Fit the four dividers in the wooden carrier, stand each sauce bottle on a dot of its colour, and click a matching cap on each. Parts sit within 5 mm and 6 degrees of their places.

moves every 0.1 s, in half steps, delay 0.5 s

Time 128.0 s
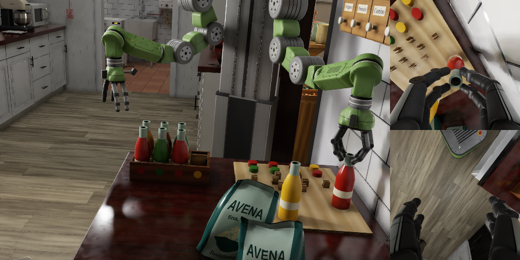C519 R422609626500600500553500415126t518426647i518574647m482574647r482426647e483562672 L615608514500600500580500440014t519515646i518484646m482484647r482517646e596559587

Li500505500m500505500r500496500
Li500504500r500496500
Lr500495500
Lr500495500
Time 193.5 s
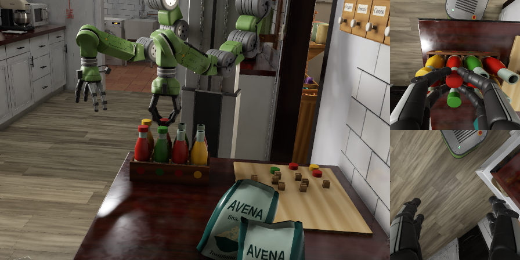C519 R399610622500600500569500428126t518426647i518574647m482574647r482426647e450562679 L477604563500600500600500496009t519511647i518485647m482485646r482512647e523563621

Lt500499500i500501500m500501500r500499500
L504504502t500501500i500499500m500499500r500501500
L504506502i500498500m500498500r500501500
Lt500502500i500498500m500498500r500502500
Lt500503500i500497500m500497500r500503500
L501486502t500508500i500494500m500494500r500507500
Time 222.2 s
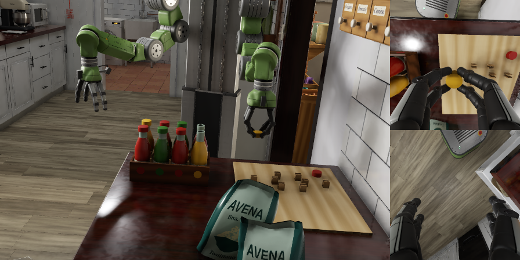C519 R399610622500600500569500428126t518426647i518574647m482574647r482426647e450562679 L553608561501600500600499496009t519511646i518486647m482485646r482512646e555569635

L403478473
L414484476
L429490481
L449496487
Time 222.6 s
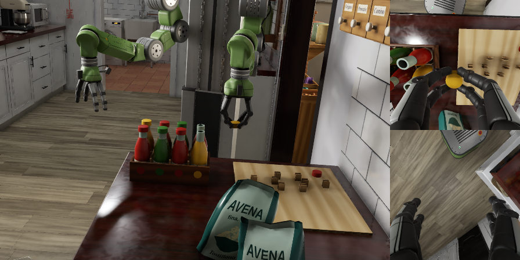C519 R399610622500600500569500428126t518426647i518574647m482574647r482426647e450562679 L532599555501600500600499496009t519511646i518486647m482485646r482512646e548563627

L470498493
L487498499
L498496501
Li500504498r500495499
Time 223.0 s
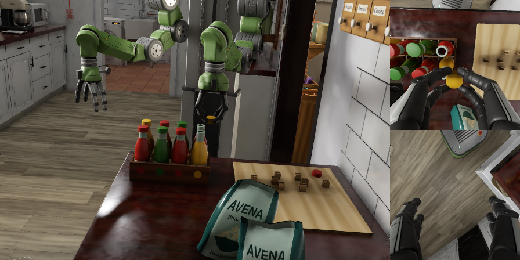C519 R399610622500600500569500428126t518426647i518574647m482574647r482426647e450562679 L512595549501600501600499496009t519511646i518486647m482485646r482512646e539558618

hold
hold
hold
L503500501
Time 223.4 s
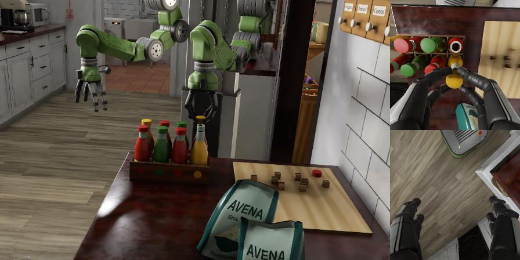C519 R399610622500600500569500428126t518426647i518574647m482574647r482426647e450562679 L506594547500600500600500496007t519511646i518487647m482485646r482512646e535557614

L504500502
hold
hold
hold
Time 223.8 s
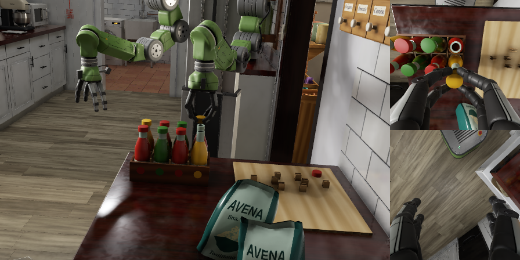C519 R399610622500600500569500428126t518426647i518574647m482574647r482426647e450562679 L506594547500600500600500496006t519510646i518487646m482485646r482512647e535557614

L503514501
L503528501e500512500
L503538501e502516503
L504542502
L504538502
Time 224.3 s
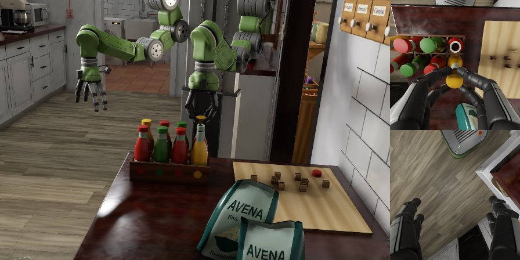C519 R399610622500600500569500428126t518426647i518574647m482574647r482426647e450562679 L506595547500600500600500496006t519510646i518488646m482485646r482512647e535557615

L503526501
L503514501
hold
hold
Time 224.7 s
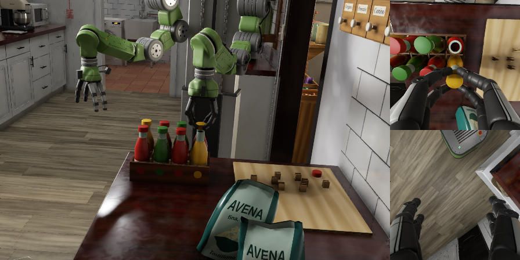C519 R399610622500600500569500428126t518426647i518574647m482574647r482426647e450562679 L507601547500600500600500496006t519510646i518488646m482485646r482512647e535560615

hold
Li500503499r500496498
L501506502t499504500i500498500m500498500r500502499
L502506503t499513501i500489500m500491500r500511500
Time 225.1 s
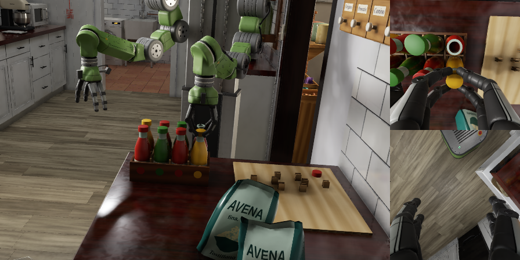C519 R399610622500600500569500428126t518426647i518574647m482574647r482426647e450563679 L507606547500600500600500496006t519510646i518488646m482485646r482511647e536563616

L502506503t499519501i500483501m500486501r500517501
Lt500517501i500485501m500487501r500516501
Lt500509500m500492500r500510500
L502486503t500503500
L502470503
L507454503
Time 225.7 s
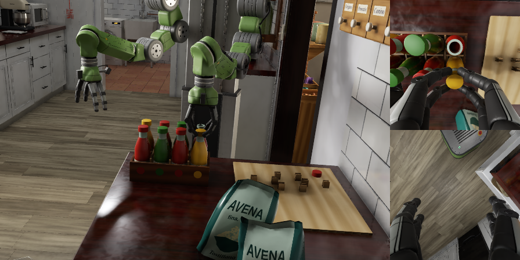C519 R399610622500600500569500428126t518426647i518574647m482574647r482426647e450563679 L507606547500600500600500496013t519514646i518485646m482483646r482514646e536564616

L515448505
L535462507
L557484512
L582504517
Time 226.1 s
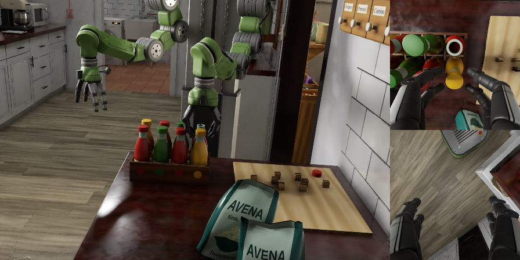C519 R399610622500600500569500428126t518426647i518574647m482574647r482426647e450563679 L507606547500600500600500496043t518530647i518471647m482471647r482530647e536563616

L600516520
L608524522
L608530522
L604536520
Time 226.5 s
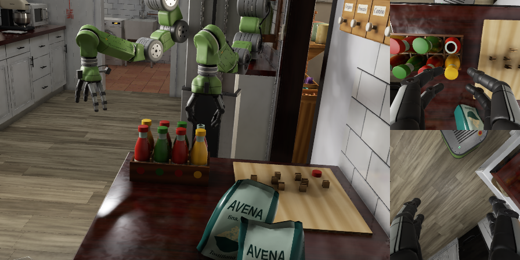C519 R399610622500600500569500428126t518426647i518574647m482574647r482426647e450563679 L510597547500600500600500496044t518530647i518470647m482470647r482530647e537559616

L603542521
L603546521
L603546521
L603546521
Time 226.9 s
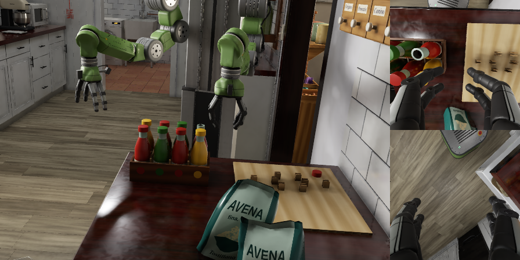C519 R399610622500600500569500428126t518426647i518574647m482574647r482426647e450563679 L530600551499600500600501496044t518530647i518470647m482470647r482530647e546562623

L601546522
L601546522
L600544520
L600544520
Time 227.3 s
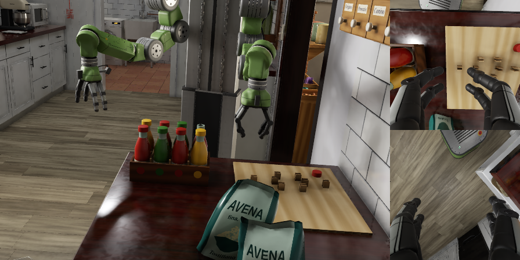C519 R399610622500600500569500428126t518426647i518574647m482574647r482426647e450563679 L552608555499600500600501496044t518530647i518470647m482470647r482530647e554568629

L603544521
L601544522
L597544519
L587540519
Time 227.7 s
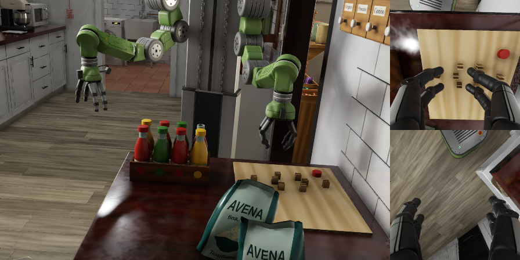C519 R400610622500600500569500428126t518426647i518574647m482574647r482426647e450563679 L571617558499600500600501496044t518530647i518470647m482470647r482530647e561573633

L573532515
L552522512
L533512508
L515504505
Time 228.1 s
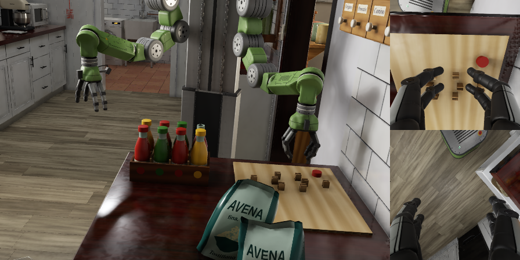C519 R400610622500600500569500428126t518426647i518574647m482574647r482426647e450563679 L595628563499600500600501496044t518530647i518470647m482470647r482530647e567575634

hold
hold
hold
hold
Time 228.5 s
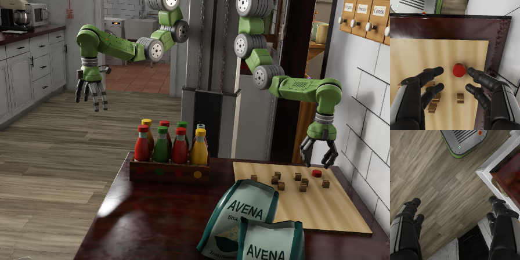C519 R400610622500600500569500428126t518426647i518574647m482574647r482426647e450563679 L611636566499600500600501496044t518530647i518470647m482470647r482530647e573576632

hold
hold
L497498502
hold
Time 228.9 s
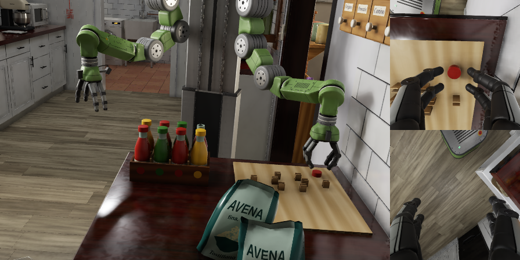C519 R400610622500600500569500428126t518426647i518574647m482574647r482426647e450563679 L613637566500600500600500496044t518530647i518470647m482470647r482530647e574576632

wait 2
L499506503t500494500i500505500m500505500r500495500
L499518503
L501528502t500494500i500505500m500505500r500495500
L500534500t500494500i500506500m500505500r500495500
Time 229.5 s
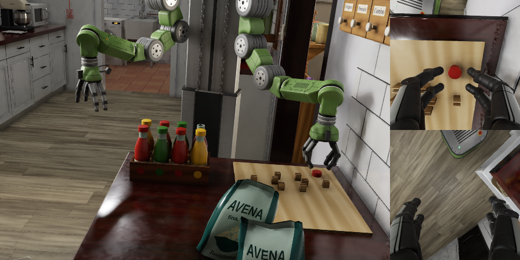C519 R400610622500600500569500428126t518426647i518574647m482574647r482426647e450563679 L612637566500600500600500496044t518530647i518470647m482470647r482530647e573576632

L499530503t500495500i500505500m500505500r500495500
L499520503t500494500i500506500m500505500r500495500
L499508503t500495500i500506500m500505500r500495500
L499502503t500495500i500506500m500505500r500495500
Lt500495500i500506500m500505500r500495500
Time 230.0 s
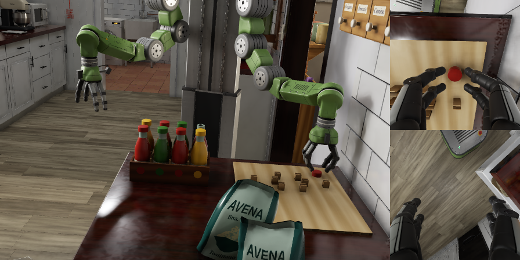C519 R400610622500600500569500428126t518426647i518574647m482574647r482426647e450563679 L612639566500600500600500496035t518525647i518474647m482474647r482526647e573577632

Lt500495500i500506500m500505500r500495500
Lt500495500i500506500m500505500r500495500
Lt500499500i500503500m500502500r500495500
Lt500498499i500503499m500503499r500497499
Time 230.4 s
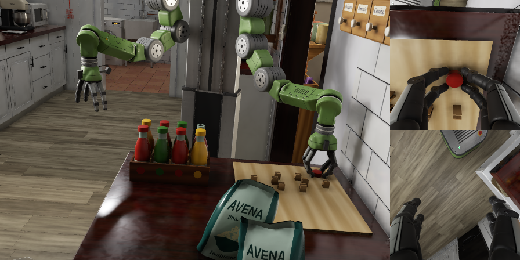C519 R400610622500600500569500428126t518426647i518574647m482574647r482426647e450563679 L612645566500600500600500496020t518517647i518481647m482480647r482520647e573578632

Lt500496498i500505498m500505498r500496498
L499498503
L499486503
L496470500
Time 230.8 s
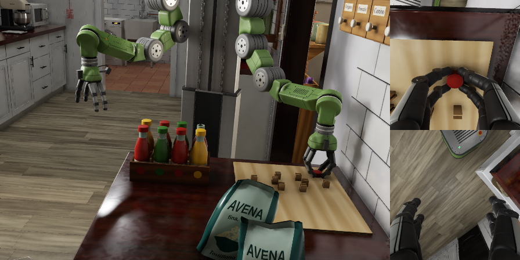C519 R400610622500600500569500428126t518426647i518574647m482574647r482426647e450563679 L612645566500600500600500496010t518512647i518486647m482485647r482515647e573578632

L478452499
L455442500
L429442500
L409446498
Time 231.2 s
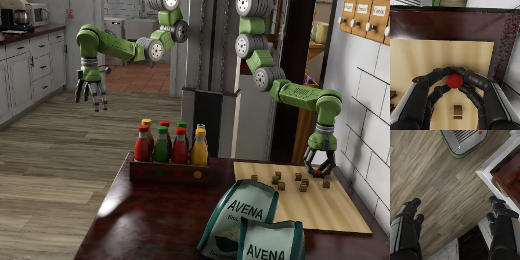C519 R400610622500600500569500428126t518426647i518574647m482574647r482426647e450563679 L612645566500600500600500496008t518512647i518487647m482486647r482514647e573578632

L399448497
L396448497
L396448497
L396448497
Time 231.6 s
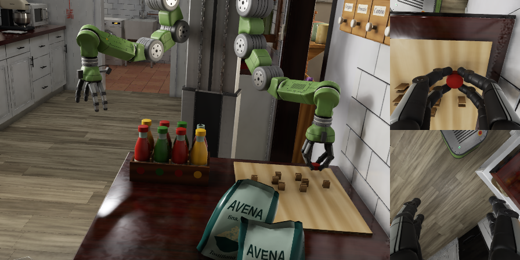C519 R400610622500600500569500428126t518426647i518574647m482574647r482426647e450563679 L608636566500600500600500496008t518512647i518487647m482486647r482514647e571577634

L396448497
L396448497501498502500
L396448497
L396448497
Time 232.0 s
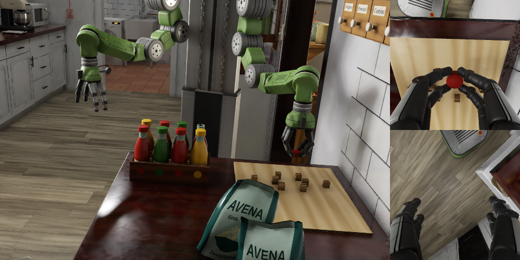C519 R399610622500600500569500428126t518426647i518574647m482574647r482426647e450563679 L588625565501600499600499496008t518512647i518487647m482486647r482514647e564576637

L398448495
L399448497
L396452497
L394456496
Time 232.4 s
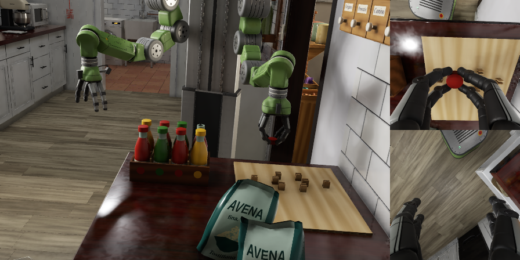C519 R400610622500600500569500428126t518426647i518574647m482574647r482426647e450563679 L566614564501600500600499496008t518512647i518487647m482486647r482514647e558573638

L392464497
L392472497
L402482498
L419488499
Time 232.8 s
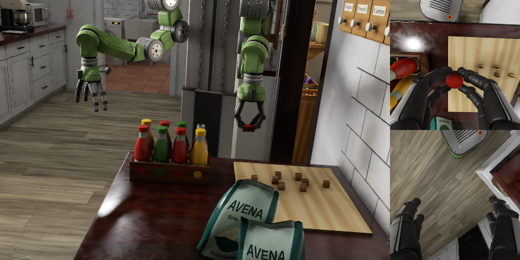C519 R399610622500600500569500428126t518426647i518574647m482574647r482426647e450563679 L544603563501600500600499497008t518512647i518487647m482486647r482514647e552567635

L442494498
L465496501
L485498502
Le501460509
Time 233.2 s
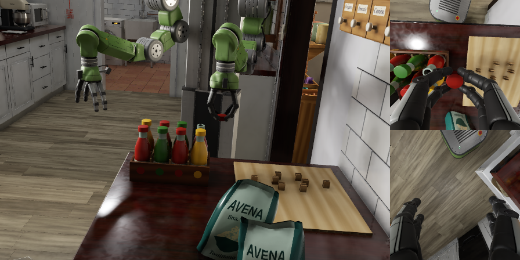C519 R399610622500600500569500428126t518426647i518574647m482574647r482426647e450563679 L521596562501600500600499497008t518512647i518487647m482486647r482514647e544561630

hold
Le504458510
hold
hold
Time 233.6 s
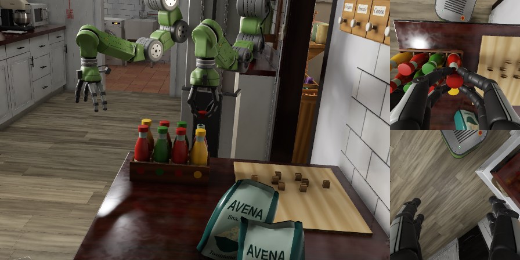C519 R399610622500600500569500428126t518426647i518574647m482574647r482426647e450563679 L507594562501600500600499497008t518512647i518487647m482486647r482514647e538559627

hold
L503500501
hold
hold
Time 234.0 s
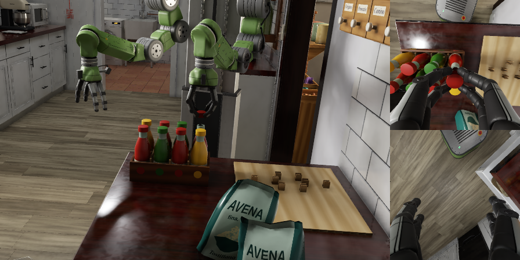C519 R399610622500600500569500428126t518426647i518574647m482574647r482426647e450563679 L507594562500600500600500497008t518512647i518487647m482486647r482514647e538560627

hold
L502512503
L503528505e502514503
L505538504e504516510
L504540502e504514510
L502538503e504516507
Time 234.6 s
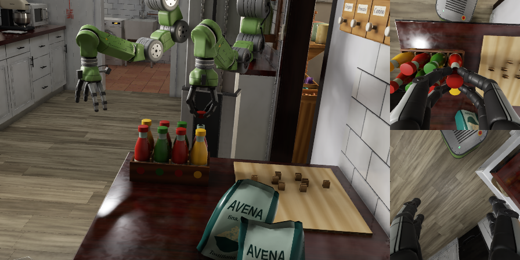C519 R399610622500600500569500428126t518426647i518574647m482574647r482426647e450563679 L507595562500600500600500497008t518512647i518487647m482486647r482514647e538560627

Re499500498 L502528503e501518502
L502516503
hold
hold
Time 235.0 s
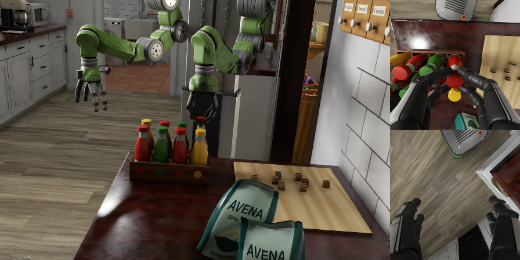C519 R399610622500600500569500428126t518426647i518574647m482574647r482426647e450563679 L507601562500600500600500497008t518512647i518487647m482486647r482514647e538562628

hold
L502498503
L502484503
Re500502500 L501464502e499468498
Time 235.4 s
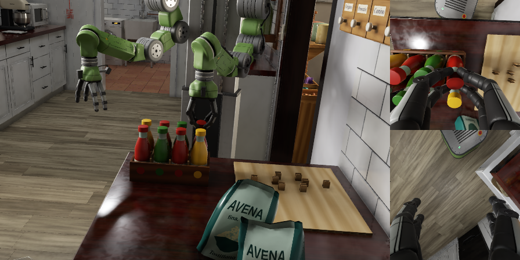C519 R399610622500600500569500428126t518426647i518574647m482574647r482426647e450563679 L507604562500600500600500497005t519510646i518489646m482486646r482515647e539565628

L501450502
L502452503
L503468505
L501480502
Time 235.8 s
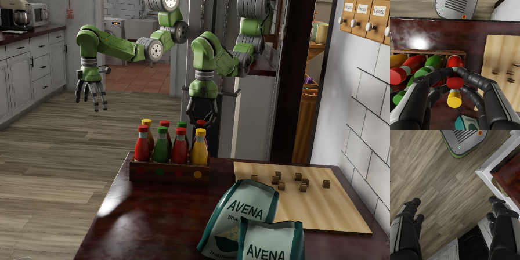C519 R399610622500600500569500428126t518426647i518574647m482574647r482426647e449563679 L507604562500600500600500497005t519511646i518489646m482486646r482515647e539564628

hold
hold
hold
L502508503
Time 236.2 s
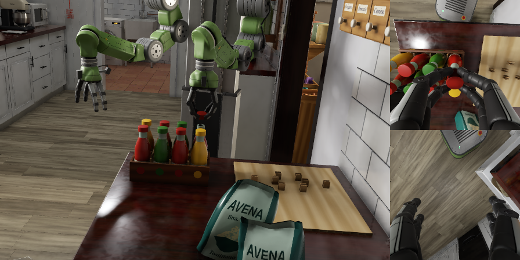C519 R399610622500600500569500428126t518426647i518574647m482574647r482426647e450563679 L507595562500600500600500497006t519511646i518489646m482486646r482515647e539558628

L502520503t499498499i501502499r501495498
L502532503
L502538503
L501538502
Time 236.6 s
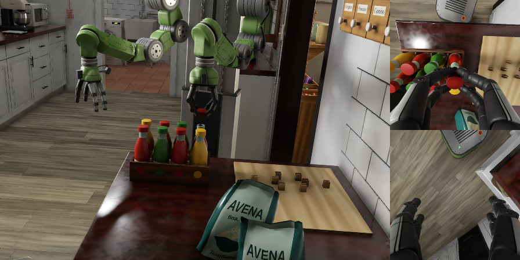C519 R399610622500600500569500428126t518426647i518574647m482574647r482426647e450563679 L507594562500600500600500497006t519511646i518489646m482486646r482515647e538556628

L501530502
L501522502
L502518503
L501510502
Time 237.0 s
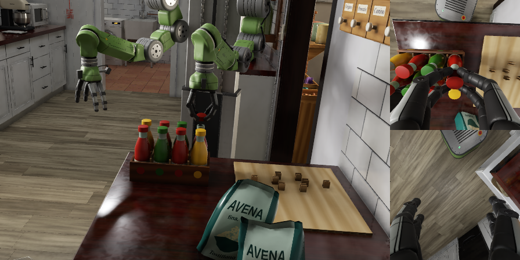C519 R399610622500600500569500428126t518426647i518574647m482574647r482426647e450563679 L507599562500600500600500497006t518511646i518489646m482486646r482514646e539559628

hold
L501502502
hold
Lt500499500i501502500r501497499
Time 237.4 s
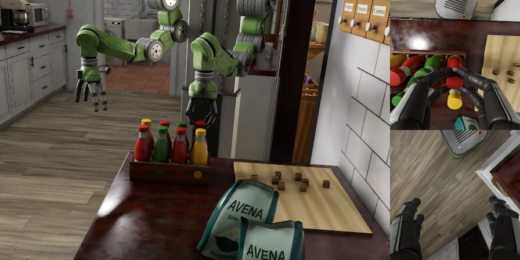C519 R399610622500600500569500428126t518426647i518574647m482574647r482426647e450563679 L507605562500600500600500497006t518511646i518489646m482486647r482514646e539564629

Li500501500m500501500r500499500
L502504503t500501500i500499500m500499500r500501500
Lt500501500m500498500r500501500
L503506501t500502500i500498500m500498500r500502500
L503504501t500503500i500497500m500497500r500502500
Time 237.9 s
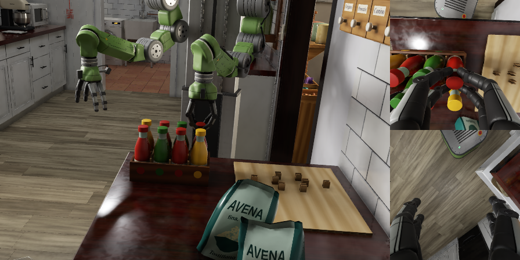C519 R399610622500600500569500428126t518426647i518574647m482574647r482426647e450563679 L507606562500600500600500497006t518511646i518488646m482486646r482514646e539565629

Lt500507500i500493500m500494500r500506500
L501490502t500512500i500485500m500489500r500511500
L501478502t500515500i500483500m500487500r500514500
L501466502500502500500i500489500m500491500r500509500
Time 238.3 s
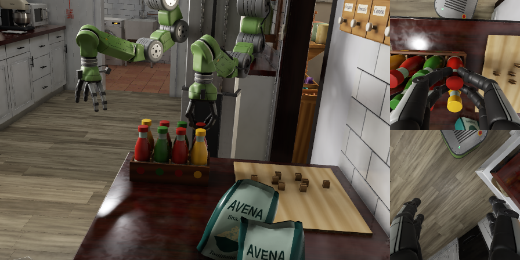C519 R399610622500600500569500428126t518426647i518574647m482574647r482426647e450563679 L507606562500600500600500497008t519512646i518488646m482484646r482515646e539565629

L503458505m500496500
L501456513
L502464522
L502476522
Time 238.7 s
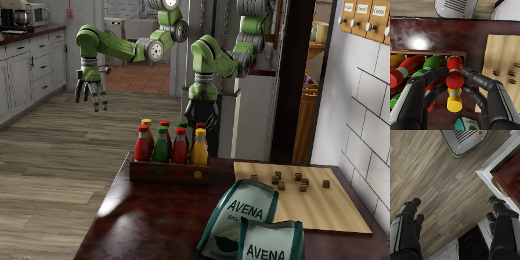C519 R399610622500600500569500428126t518426647i518574647m482574647r482426647e450563679 L507606562500600500600500497028t519522647i518477647m482476647r482523646e539565629

L503484519
hold
hold
hold
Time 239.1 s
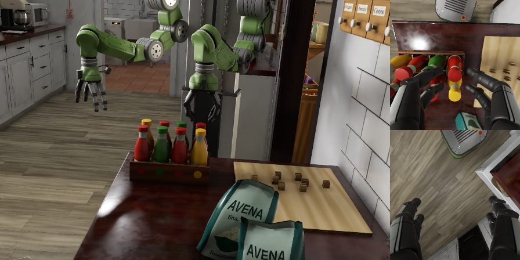C519 R399610622500600500569500428126t518426647i518574647m482574647r482426647e450563679 L507598564500600500600500496044t519530646i518470647m482470647r482530646e539560629

hold
L501500502t500498500i500503500m500503500r500498500
L502502503t500495500i500505500m500505500r500495500
L502504503i500505500m500505500
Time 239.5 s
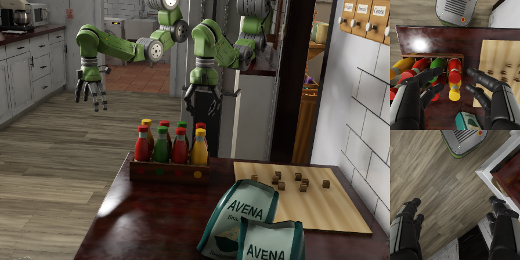C519 R399610622500600500569500428126t518426647i518574647m482574647r482426647e450563679 L507595567500600500600500496044t519530646i518470647m482470647r482530646e540558632

L501506502t500495500i500505500m500505500r500496500
L501508502t500495500i500505500m500505500r500496500
L501508502t500495500i500505500m500505500r500496500
L501510502t500495500i500505500m500505500r500496500
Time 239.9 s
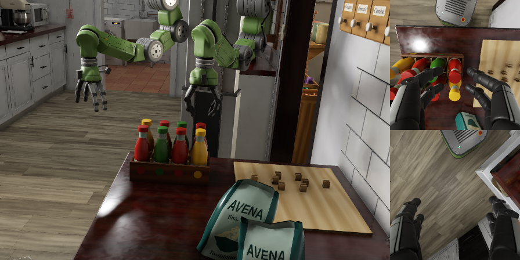C519 R399610622500600500569500428126t518426647i518574647m482574647r482426647e450563679 L507595567500600500600500496042t519529646i518471647m482472647r482529646e540558632

L501510502t500495500i500505500m500505500r500496500
L501510502t500496500i500505500m500505500r500496500
L501510502t500496500i500505500m500505500r500496500
L501508502t500496500i500505500m500505500r500496500
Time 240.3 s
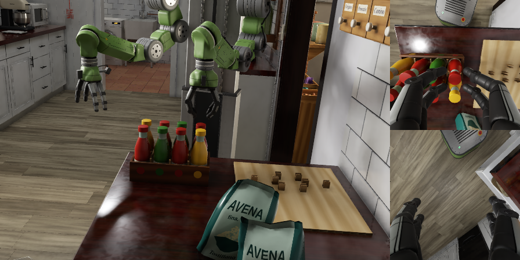C519 R399610622500600500569500428126t518426647i518574647m482574647r482426647e450563679 L507597567500600500600500496029t519522646i518477647m482478647r482524646e540559632

L501504502t500496500i500505500m500505500r500496500
L504504502t500496500i500505500m500505500r500496500
L504504502t500496500i500505500m500505500r500496500
L502516503t500496500i500505500m500505500r500496500
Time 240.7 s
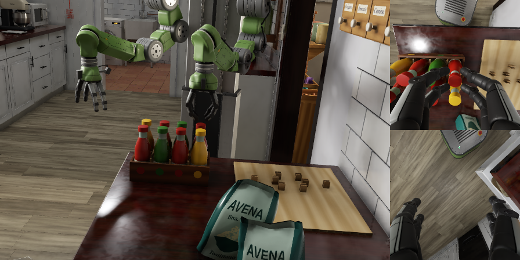C519 R399610622500600500569500428126t518426647i518574647m482574647r482426647e450563679 L507599567500600500600500496017t519516646i518483647m482484647r482519646e540561632

L503528505t500496500i500505500m500505500r500496500
L506542506t500496500i500505500m500504500r500496500
L508558509502500499500t500496500r500497501
L508558509
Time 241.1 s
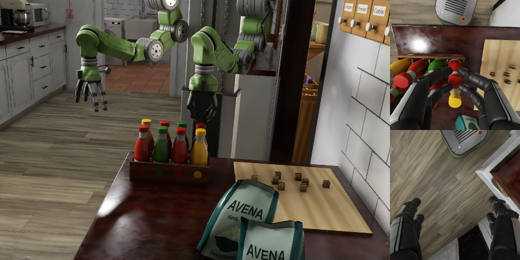C519 R399610622500600500569500428126t518426647i518574647m482574647r482426647e450563679 L507601567500600500600500496006t519511646i518489647m482489647r482514646e540562632

L509552506r500499502
L506522501r500499502
L500494500
L491482501m500499502r500503502
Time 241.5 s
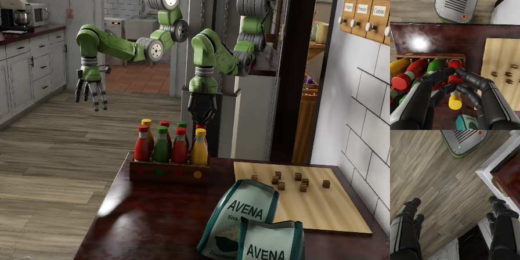C519 R399609623500600499569500428126t518426647i518574647m482574647r482426647e450563679 L507602567499600497600501496000t519507647i518493647m482495645r482510645e540565633

L478476507t500494498i500509497m500502499r500498499
L451478512m500503498r500497498
L428488510
L435502505r500497499
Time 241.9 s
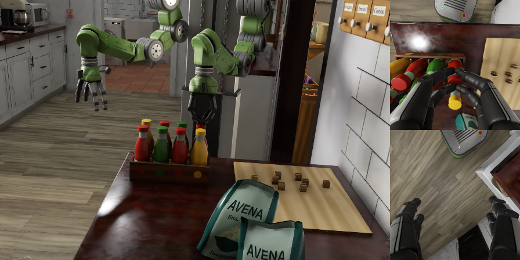C519 R399610623500600500569500428126t518426647i518574647m482574647r482426647e449563679 L507602567500600497600500496000t519506647i518493648m482495645r482510645e540566633

L458514500i500507496
L484526501t500496497
L499534503
L507540507t500496498
